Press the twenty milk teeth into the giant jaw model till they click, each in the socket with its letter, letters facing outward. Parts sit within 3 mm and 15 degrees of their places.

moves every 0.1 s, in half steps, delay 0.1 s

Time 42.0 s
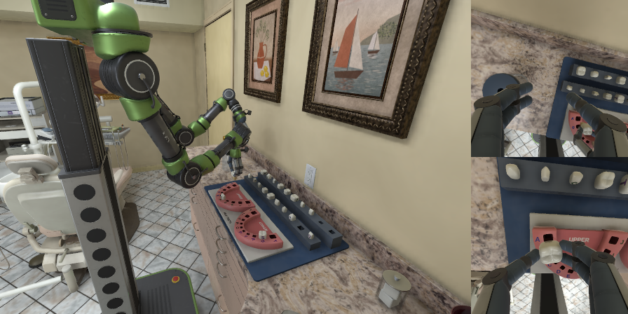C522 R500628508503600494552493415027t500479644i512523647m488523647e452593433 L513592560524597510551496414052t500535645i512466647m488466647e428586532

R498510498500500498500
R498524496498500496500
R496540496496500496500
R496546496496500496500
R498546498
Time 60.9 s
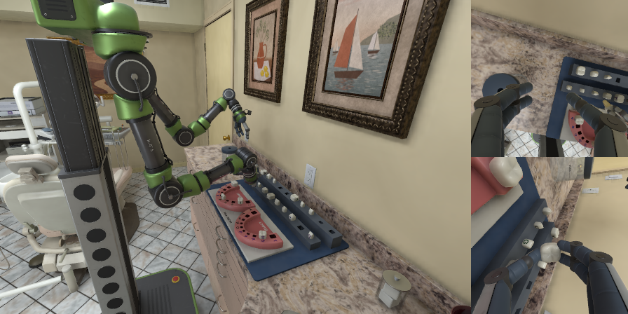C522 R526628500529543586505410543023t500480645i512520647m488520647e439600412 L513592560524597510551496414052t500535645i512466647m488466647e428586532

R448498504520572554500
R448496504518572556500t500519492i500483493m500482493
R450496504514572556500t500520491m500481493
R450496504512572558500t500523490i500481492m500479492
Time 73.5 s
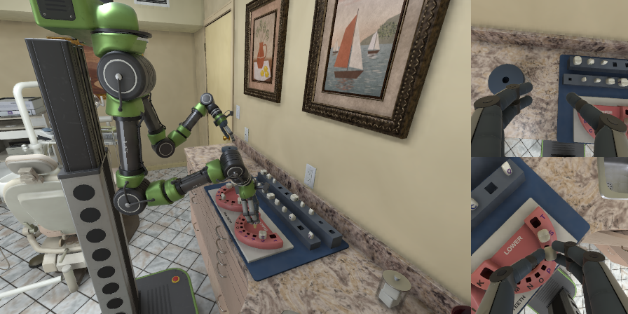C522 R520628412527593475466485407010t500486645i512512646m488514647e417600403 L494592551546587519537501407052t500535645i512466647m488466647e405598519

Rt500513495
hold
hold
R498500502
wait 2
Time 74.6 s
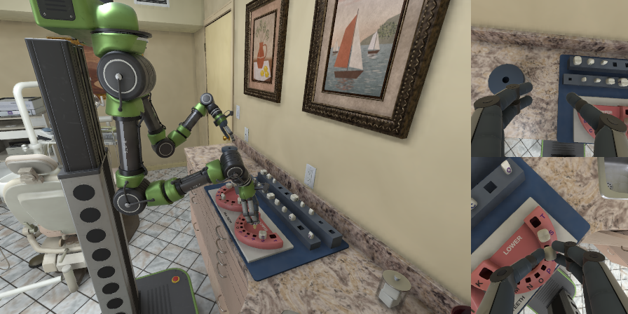C522 R520629412527593475467485407010t500485645i512512646m488514647e417600403 L493592551546587519537501407052t500535645i512466647m488466647e405598519

R500544498498490506500
R498544498
R498540500
R498534500
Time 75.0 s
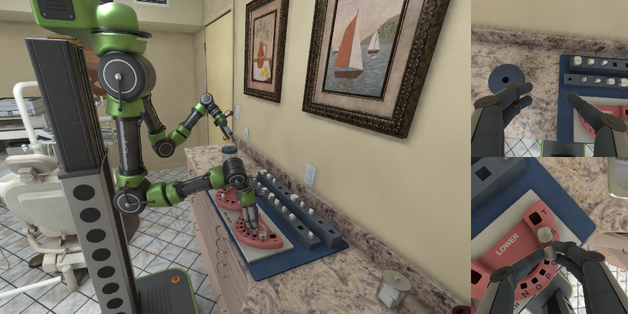C522 R520636412525594475471483406010t500485645i512512646m488514647e417600403 L494592551546587519537501407052t500535645i512466647m488466647e405598519

R498532500
R498528500
R498528500
R498524500
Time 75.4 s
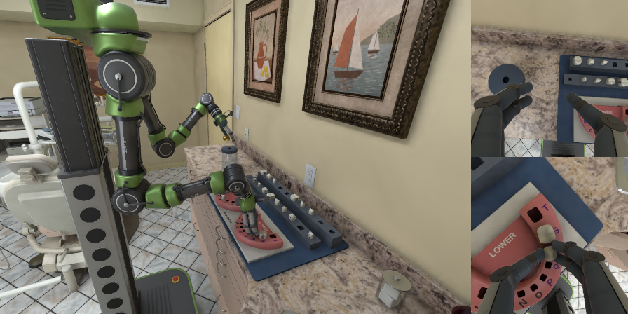C522 R520642412525594475471483406010t500485645i512512646m488514647e416600403 L493592551546587519537501407052t500535645i512466647m488466647e405598519

R498520500t500514494m500486494
R498518500t500515494i500487495m500484494
Rt500516493i500485494m500482493
Rt500517493
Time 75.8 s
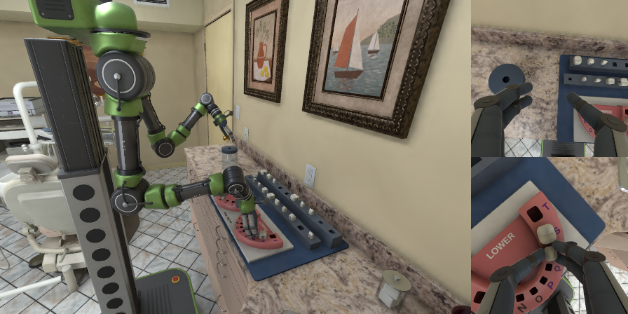C522 R520643412526593475471483406010t500487644i512513646m488515647e416600403 L493592551546586519537501407052t500535645i512466647m488466647e405598519

Rt500518492m500483493
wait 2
R496510498t500509496i500492497m500491497
R496506498t500499500i500499500m500499500
R496502498t500498500i500501500m500501500
R498498498t500497500i500502500m500502500
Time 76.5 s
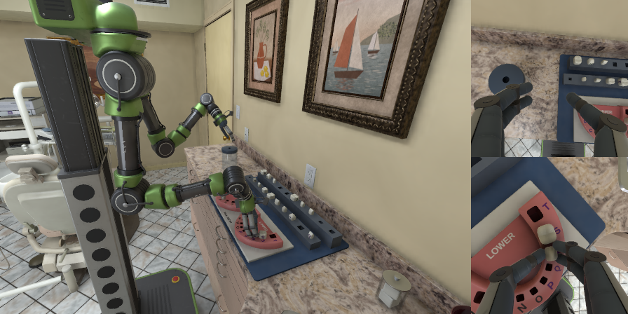C522 R520643412526593475471483406013t500485644i512514646m488516647e416600403 L493592551546587519537501407052t500535645i512466647m488466647e405598519

R498486498t500497500i500503500m500503500
R500470500t500492500i500509500m500508500
R510454508502496502500t500489501i500513500m500510500
R524446520502490502500i500510500
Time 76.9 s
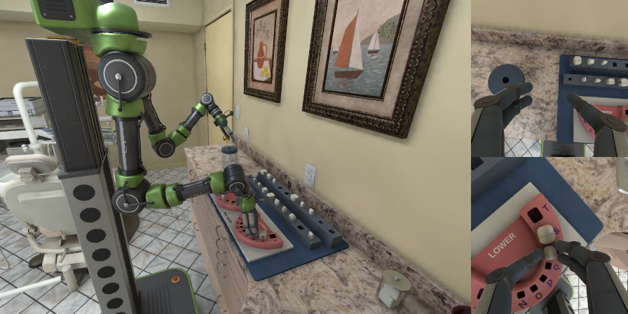C522 R520640412525594475472483406023t500480645i512519646m488521647e416600403 L494592551546587519537501407052t500535645i512466647m488466647e405598519

R552448542504482506500i500505500m500504500
R576454560506474508500
R596464572506468510500
R602472578508466510500
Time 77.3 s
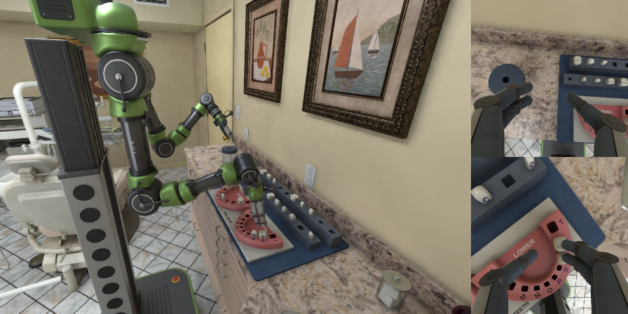C522 R529632420525595480483484403037t500473645i512527646m488527647e428601404 L493592551546587519537501407052t500535645i512466647m488466647e405598519

R604478580506464512500
R602482582506466512500
R602486582506464512500
R600488580506466512500
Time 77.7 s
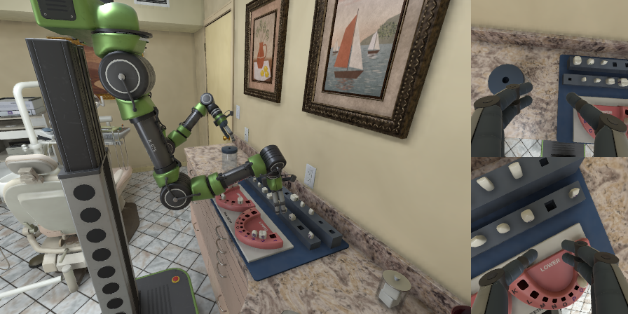C522 R547629434521597488504487401037t500473645i512527646m488527647e451598408 L494592551546587519537501407052t500535645i512466647m488466647e405598519

R594492574506468510500
R588494570504470510500
R580498564504472510500
R572498558502474508500
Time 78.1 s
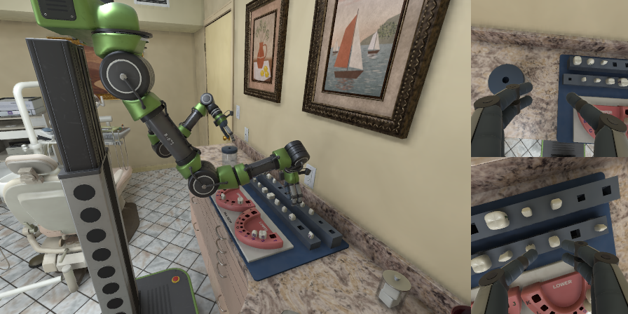C522 R565628448515599494525491404037t500473645i512527646m488527647e478586415 L494592551546587519537501407052t500535645i512466647m488466647e405598519

R564500550502478508500
R554500542502482506500
R538502532502486504500
R524502520
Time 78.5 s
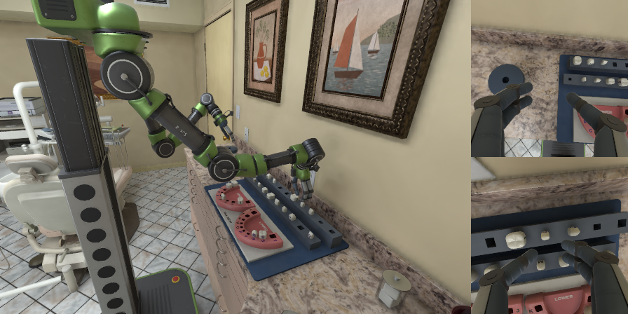C522 R574629455511599496536493407037t500473645i512527646m488527647e489577419 L494592551546587519537501407052t500535645i512466647m488466647e405598519

R510502510
R502500502500498500500
R498498500
hold
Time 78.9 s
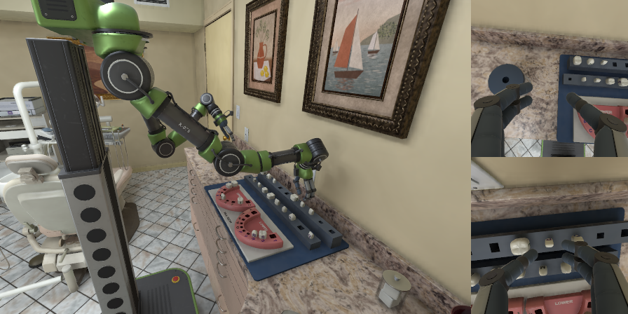C522 R576629457511599497538493408037t500473645i512527646m488527647e493572421 L493592551546587519537501407052t500535645i512466647m488466647e405598519

hold
hold
R498510498t500505500i500495500m500494500
R498524498
R498540498500502500500t500505500m500494500
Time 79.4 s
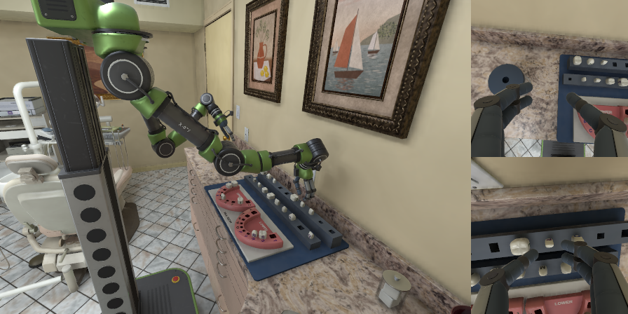C522 R577631457511599497538493408030t500476645i512523646m488523647e493572421 L494592551546587519537501407052t500535645i512466647m488466647e405598519

R498546500t500505500i500495500m500494500
R498546500t500505500m500494500
R498538500t500505500i500495500m500494500
R498522498t500505500i500495500m500494500
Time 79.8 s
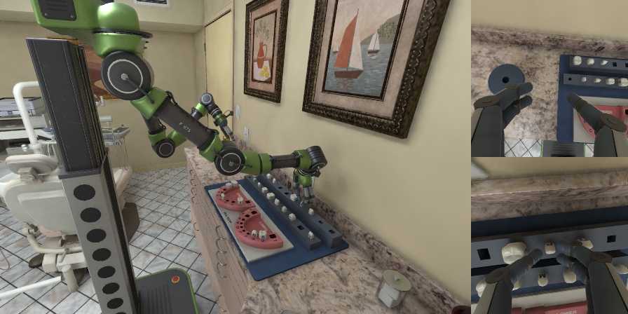C522 R577638457510599497538493408020t500481645i512519646m488517647e494572421 L494592551546587519537501407052t500535645i512466647m488466647e405598519

R498510498t500505500i500495500m500494499
Rt500505500i500495500m500494499
Rt500500501i500495500m500497500
Rt500501500i500499500m500499500
Rt500507497i500496498m500495498
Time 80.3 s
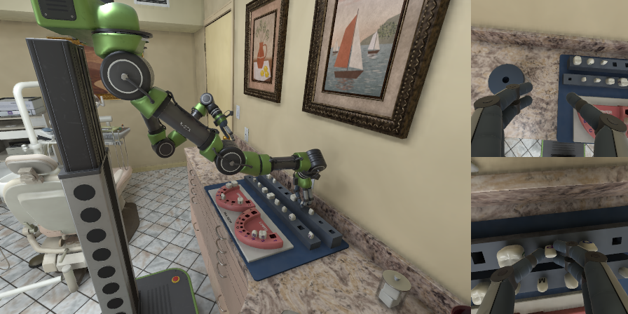C522 R577640457511599497538493408010t500485646i512514647m488512647e494571421 L493592551546587519537501407052t500535645i512466647m488466647e405598519

Rt500512494i500493496m500491496
R496496500t500511495i500493497
R498484500i500492497
R496468500500498498500
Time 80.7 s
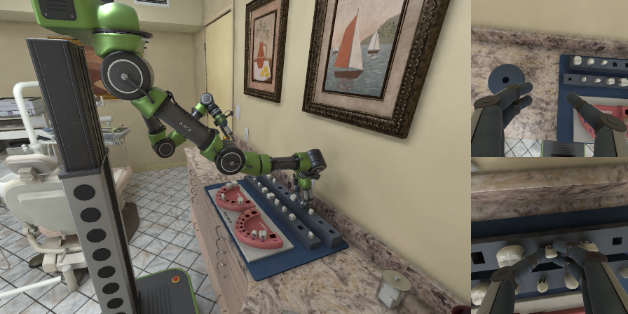C522 R577640457511599497538493408008t500488645i512514646m488511646e494571421 L494592551546587519537501407052t500535645i512466647m488466647e405598519

R492452496498492494500
R484446492496484486500
R468450484492466472500
R454462476488448460500
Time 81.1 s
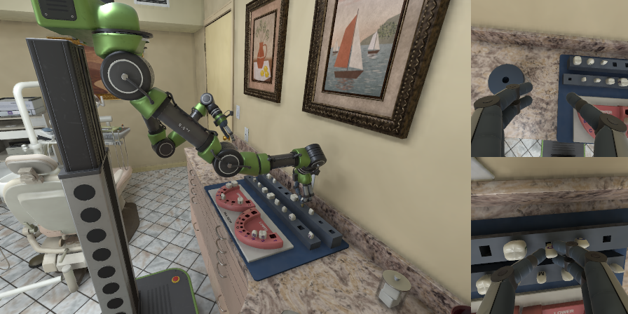C522 R576634457514599497541491409008t500488645i512514646m488511646e491574421 L494592551546587519537501407052t500535645i512466647m488466647e405598519

R442472470484434454500
R438480468482428452500t500511496i500490497m500490496
R438486468480426454500t500513495i500489496m500489496
R440490466480424456500
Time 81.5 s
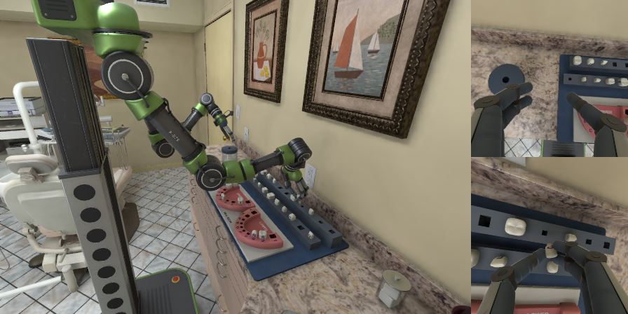C522 R567628452542591499567468433007t500488645i512514646m488511646e471589416 L493592551546587519537501407052t500535645i512466647m488466647e405598519

R440492466478422458500t500513494m500489495
R442494464476420462500
R440496464474420464500t500511495i500490496m500491496
R442496464472420468500t500508497i500492497m500493497
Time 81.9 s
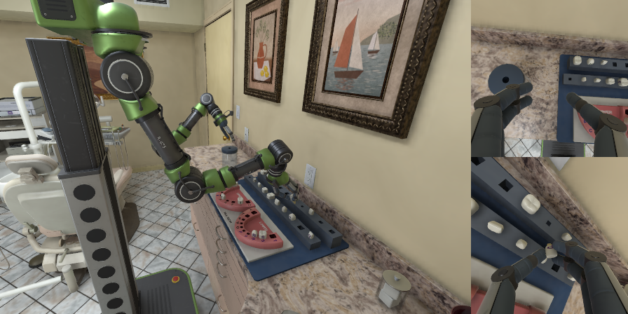C522 R558626446561578513578444472007t500488644i512514646m488510646e456596412 L494592551546587519537501407052t500535645i512466647m488466647e405598519

R440498464470418470500
R442498464468418474500t500509497i500491497m500492497
R442498464468416478500i500492497
R442498464466416482500t500511496i500491497
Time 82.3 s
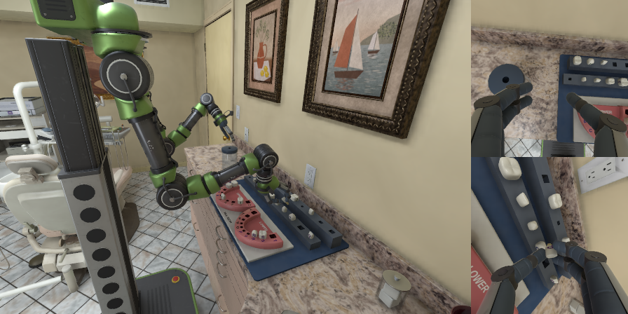C522 R550626441564571528571431513007t500488645i512513646m488510646e446599408 L493592551546587519537501407052t500535645i512466647m488466647e405598519

R442498464464416486500t500512495i500490496m500490496
R442498464462418488500t500513494i500489495m500489495
R442498464460418492500
R442498464458418496500
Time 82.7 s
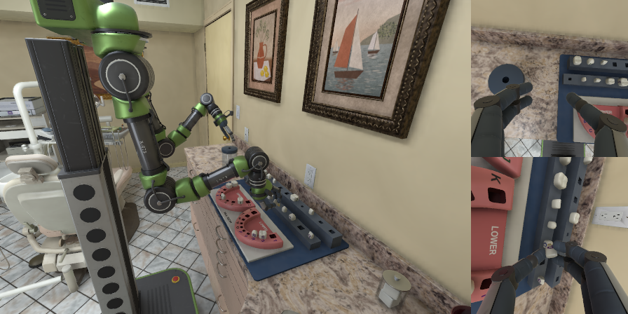C522 R539626435552574544543434561007t500488645i512513646m488510646e437600406 L494592551546587519537501407052t500535645i512466647m488466647e405598519

R440500464456418500500
R442500466454420504500
R440502466454422508500
R440502466452422514500
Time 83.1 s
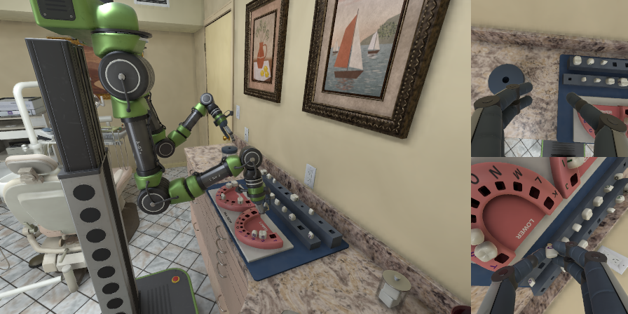C522 R530626429534583544511450586007t500488645i512513646m488510646e434600405 L494592551546587519537501407052t500535645i512466647m488466647e405598519

R440502466450424518500
R440502468450426520500
R440504468450430524500
R444504470452436526500t500508497i500492497m500493497
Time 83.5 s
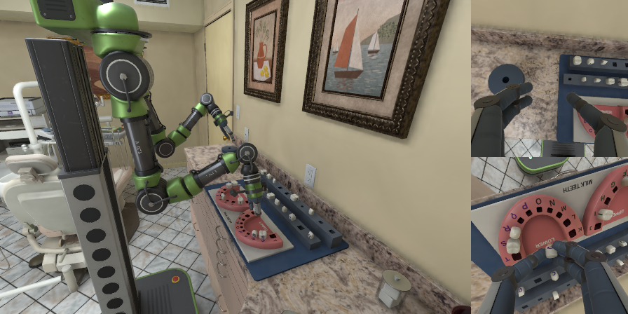C522 R520627424509596528474475593007t500488645i512513646m488510646e432601405 L494592551546587519537501407052t500535645i512466647m488466647e405598519

R454506476462450522500
R466506482472466518500
R480504490484482510500
hold
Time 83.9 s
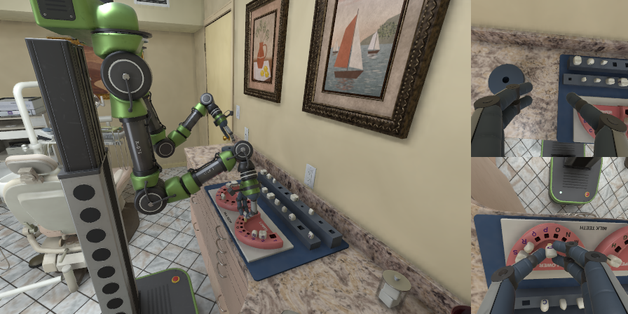C522 R512628419491600505448492585007t500488645i512513646m488510646e430601405 L493592551546587519537501407052t500535645i512466647m488466647e405598519

hold
hold
R500514498502498500500
R502530498504496500500
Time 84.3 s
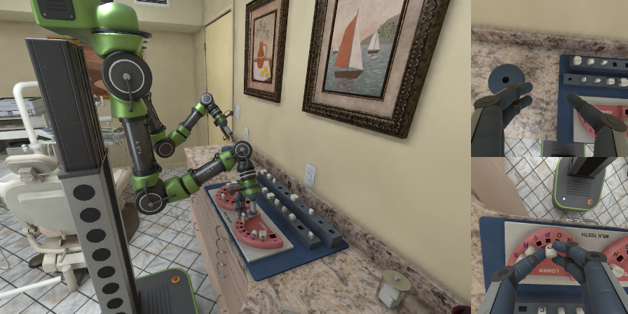C522 R511629418489599501445493583007t500488645i512513646m488510646e430601405 L494592551546587519537501407052t500535645i512466647m488466647e405598519

R502546498504494500500
R502552500502494500500
R500550500
R500546500
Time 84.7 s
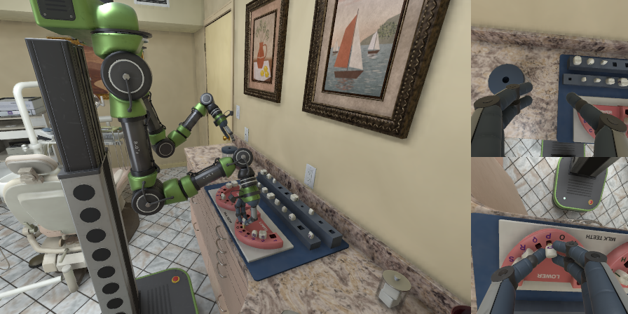C522 R511637418489599502442492581007t500488645i512513646m488510646e428601404 L493592551546587519537501407052t500535645i512466647m488466647e405598519

R498540498
R498534498
R498530498
R498524500
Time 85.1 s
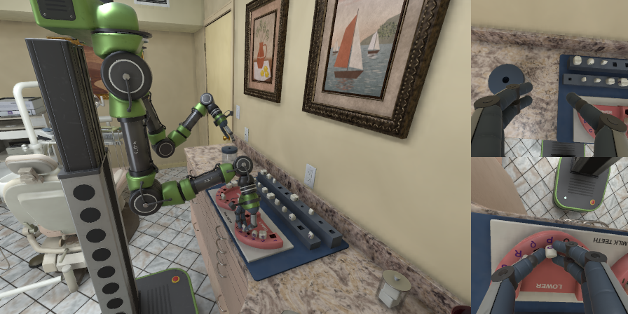C522 R511643418489599502442492581007t500488645i512513646m488510646e427601404 L494592551546587519537501407052t500535645i512466647m488466647e405598519

R498520500t500509496i500491497m500492497
Rt500510496i500490497m500491497
Rt500513495m500490497
Rt500513495i500489497m500490496
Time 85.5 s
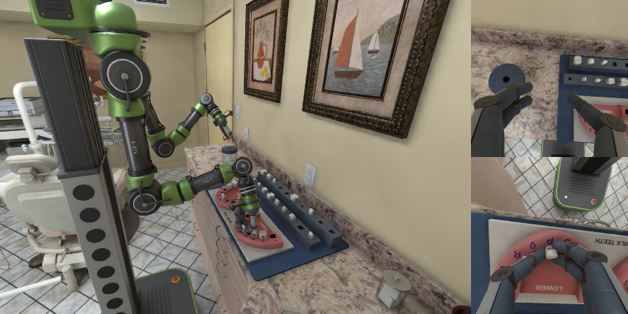C522 R511643418489599502442492581006t500488644i512513645m488510646e427601404 L493592551546586519537501407052t500535645i512466647m488466647e405598519

hold
hold
R498522500t500519491i500484494m500485494
R498528500t500522488i500481492m500482492
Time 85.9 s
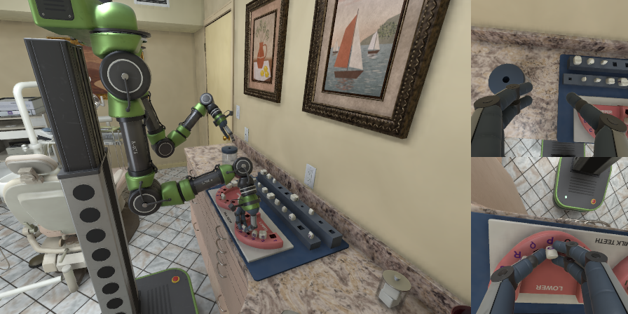C522 R511643418489599502442492581006t500489644i512513645m488510645e427601404 L493592551546586519537501407052t500535645i512466647m488466647e405598519

R498528500t500522488
hold
hold
hold
R496532500
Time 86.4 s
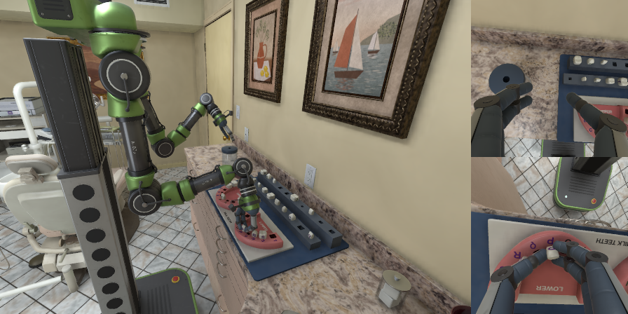C522 R512644418489599502442492581004t500490642i512514645m488509645e427601404 L493592551546586519537501407052t500535645i512466647m488466647e405598519

R496536500
hold
hold
R498536500500500502500
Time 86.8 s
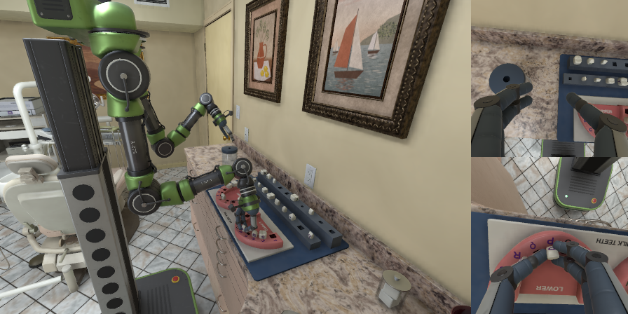C522 R511644418490599502442492581004t500490642i512514645m488509645e427601404 L493592551547586519537501407052t500535645i512466647m488466647e405598519

hold
hold
R498520500t500516493i500485495m500486495
R498506500t500505498i500495499m500495499
R498500500t500499500i500501500m500501500
